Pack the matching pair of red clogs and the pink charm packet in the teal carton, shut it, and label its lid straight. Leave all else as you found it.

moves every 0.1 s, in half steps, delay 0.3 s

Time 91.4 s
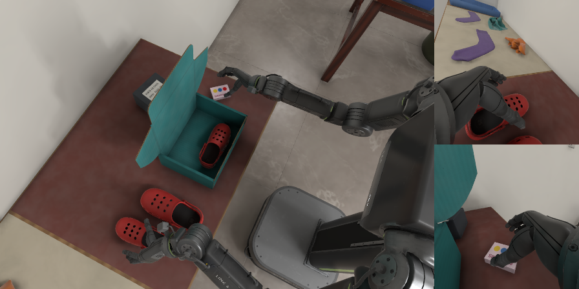C568 R520727402427568491471481594068t513499605i518580605m503580605r490581602l476581589e630706358 L458716267439557555552478582081t512510603i518411604m503410606r490410602l476412586e557696216

R503500501
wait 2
L493516508491500491500
L486532516485500483500
L481554520480500478500
L485566519482500482500
L492570511488500488500
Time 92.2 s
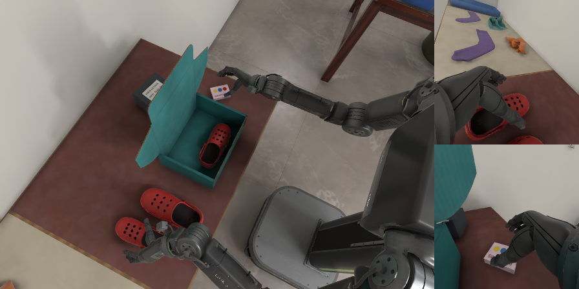C568 R521727402428568491471481594068t513499605i518580605m503580605r490581602l476581589e630706358 L457720268442564552551479583081t512510603i518411604m503410606r490410602l476412586e554696219

L498562505
L503540501e498502510
hold
hold
L502500499
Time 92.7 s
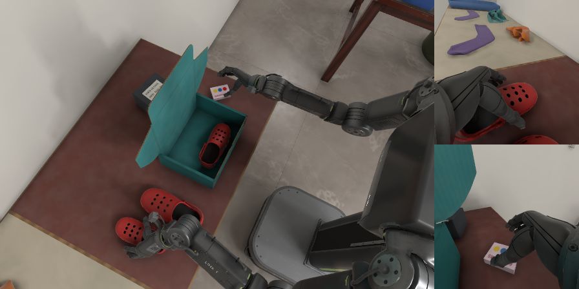C568 R521727402427568491471481594068t513499605i518580605m503580605r490581602l476581589e630706358 L455733270447571547550481585081t512510603i518411604m503410606r490410602l476412586e552697226

hold
hold
Lt500495501i500505501m500506499r500506500l500504502
Lt500489501i500511501m500511500r500512500l500508504
Lt500488501i500512501m500512500r500512500l500508504
Lt500487500i500512500m500512500r500512500
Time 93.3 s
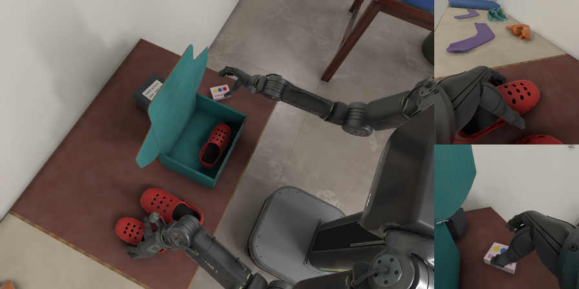C568 R521727402427568491471481594068t513499605i518580605m503580605r490581602l476581589e630706358 L455733270447571547550481585081t513510604i518412604m503411605r490411602l476413586e551696225

Lt500488500i500512500m500512500r500512500l501507503
Lt500501500i500499500m500508500r500512500l501511502
Lt500493501i500501501m500499500r500501500l500506502
L502494499t500485500i500503500m500499499r500499500l500502500
L502474499500502500500t500477500i500508500r500499500
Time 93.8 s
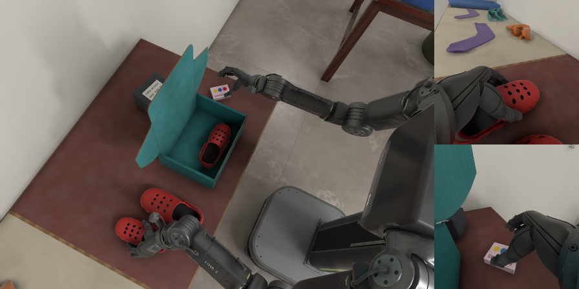C568 R521727402427568491471481594068t513499605i518580605m503580605r490581602l476581589e630706358 L455733270447571547550481585062t513500604i518426605m503426606r489428602l477425592e552696225

L502450499500508500500t499482500m500503500r500501500
L506426504500520500500i500509500m500505500
L511416508502532499500m500506500l500501500
L520416519502542499500e485470447
L530422530502546499500t500484499m500505500e485468447
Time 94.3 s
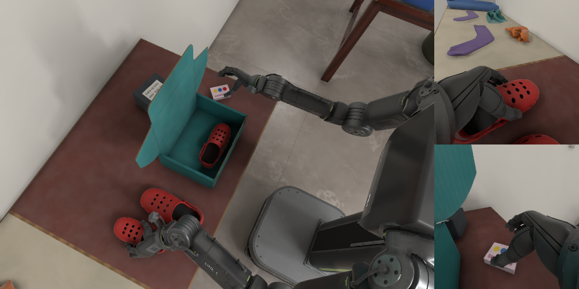C568 R520727402427568491471481594068t513499605i518580605m503580605r490581602l476581589e630706358 L455725270450571550555481581060t513497605i518424605m503423605r489425602l477427592e551695223

L544432543501548497500
L552440552501550497500
L560448564501550497500
L565454573502550499500
L567460581502548499500
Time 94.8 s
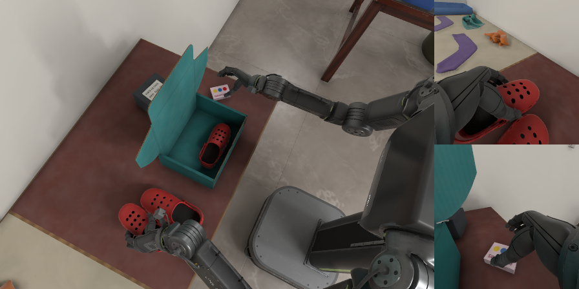C568 R521727402427568491471481594068t513499605i518580605m503580605r490581602l476581589e630706358 L463710279471571564578480559060t513497605i518424605m503423605r489425602l477428592e549690213

L567466585502550499500e482488504
L564468589502550499500e478488513
L563472592502550499500e474490524
L559472598502548499500e472494538
L558474603502548499500e470496548
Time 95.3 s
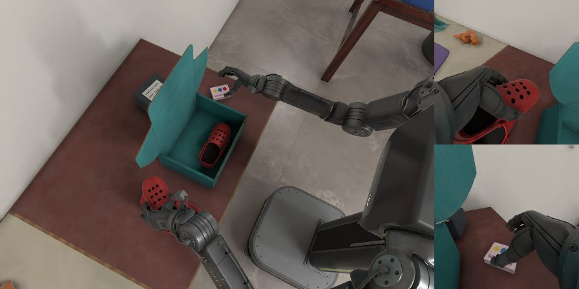C568 R521727402427568491471481594068t513499605i518580605m503580605r490581602l476581589e630706358 L476703294492571570593479531060t513497605i518424605m503423605r489425602l477428592e546687212

L555474611503548501500
L555476616503550501500
L553476621501550502500
L551480622501548502500
L550486620502548504500
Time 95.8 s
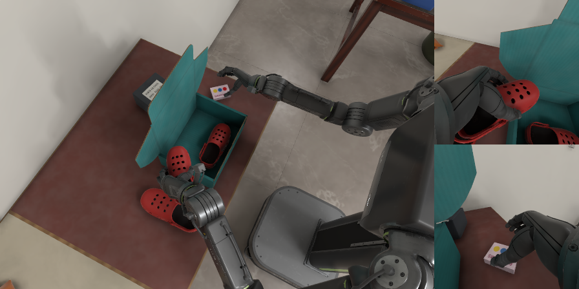C568 R521727402428568491471481594068t513499605i518580605m503580605r490581602l476581589e630706358 L489698319520570568598479494060t513497605i518424605m503423605r489425602l477428592e540686222

L550498616502548504500
L549512608501548502500
L544524599501546502500
L537532580501542502500
L529534559501534502500
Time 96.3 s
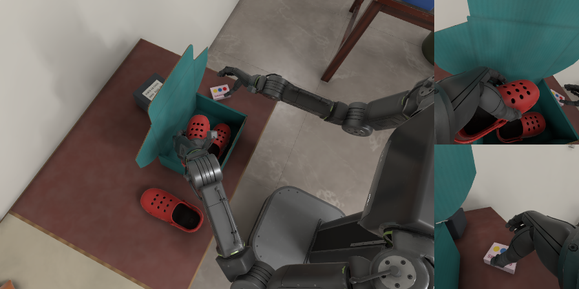C568 R521727402427568491471481594068t513499605i518580605m503580605r490581602l476581589e630706358 L499697341539571559591480463060t513497605i518424605m503423605r489425602l477428592e534685240

L519524535500522500500
hold
hold
hold
hold
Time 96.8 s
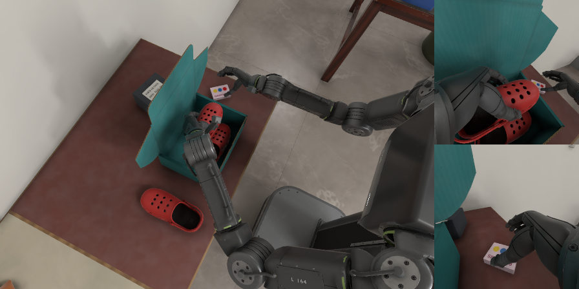C568 R521727402427568491471481594068t513499605i518580605m503580605r490581602l476581589e630706358 L505702352551571549580481444060t513497605i518424605m503423605r489425602l477428592e534683251

L486528507499502503500
L472558516497504504500
L467588519496504504500
L470602517496504504500i499509500r502503500l499500500
L482602509
L493594504
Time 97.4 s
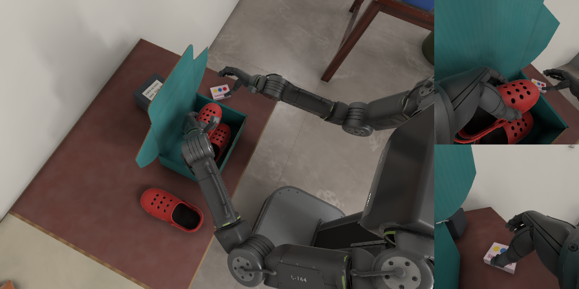C568 R521727402427568491471481594068t513499605i518580605m503580605r490581602l476581589e630706358 L502708354551572547580481442060t513497605i518424605m503423605r489425602l477428592e534683255

L499576498t500484499i499510500m501506499r500502500l500502500
L501558497
L501534497
Li500509500r500502500l501500500
hold
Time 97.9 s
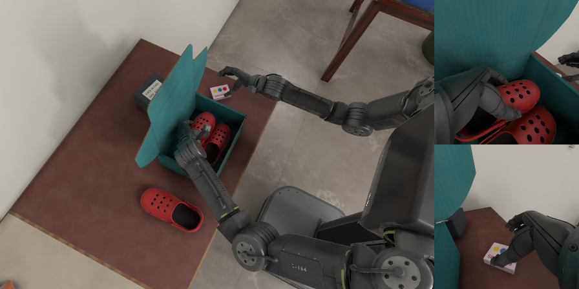C568 R521727402427568491471481594068t513499605i518580605m503580605r490581602l476581589e630706358 L499729356551573545579481442058t513496605i517425605m503424605r490426602l476429592e538685261

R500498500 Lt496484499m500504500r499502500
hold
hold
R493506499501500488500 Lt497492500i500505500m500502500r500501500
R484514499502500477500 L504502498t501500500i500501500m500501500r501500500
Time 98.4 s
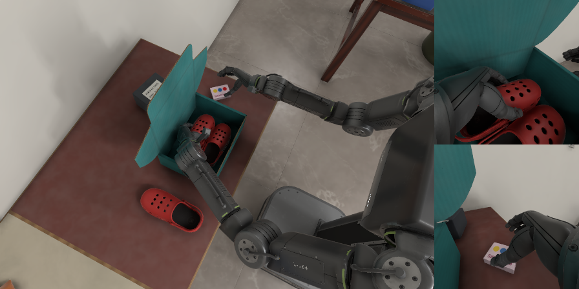C568 R521727402427568491471481594068t513499605i518580605m503580605r490581602l476581589e630706359 L499730356551573546579481442058t516496604i517425605m504425605r490427602l477429591e538685261

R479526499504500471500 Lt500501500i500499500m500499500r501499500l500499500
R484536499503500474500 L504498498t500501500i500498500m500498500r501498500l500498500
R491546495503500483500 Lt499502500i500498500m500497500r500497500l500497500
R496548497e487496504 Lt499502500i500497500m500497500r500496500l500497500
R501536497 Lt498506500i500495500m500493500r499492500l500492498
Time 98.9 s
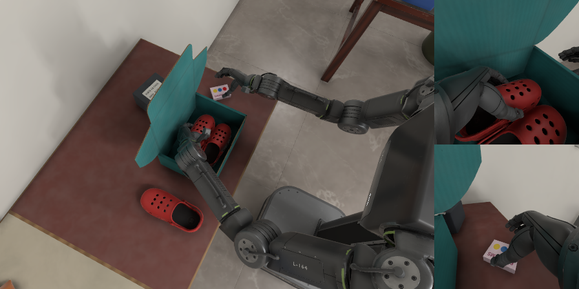C568 R518732403437578492468484593068t513499605i518580605m503580605r490581602l476581589e625704360 L499731356551573545579481442062t517498604i518423605m504424605r490426602l477428591e538685261

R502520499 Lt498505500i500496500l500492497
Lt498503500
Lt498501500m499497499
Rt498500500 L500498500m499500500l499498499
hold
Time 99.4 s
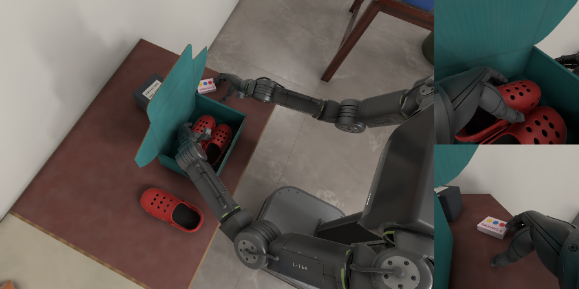C568 R518738402440580493468484593068t514499605i518580605m503580605r490581602l476581589e624704360 L499731356551573545579481442073t514504604i518418605m504417606r490418602l477419589e538685261

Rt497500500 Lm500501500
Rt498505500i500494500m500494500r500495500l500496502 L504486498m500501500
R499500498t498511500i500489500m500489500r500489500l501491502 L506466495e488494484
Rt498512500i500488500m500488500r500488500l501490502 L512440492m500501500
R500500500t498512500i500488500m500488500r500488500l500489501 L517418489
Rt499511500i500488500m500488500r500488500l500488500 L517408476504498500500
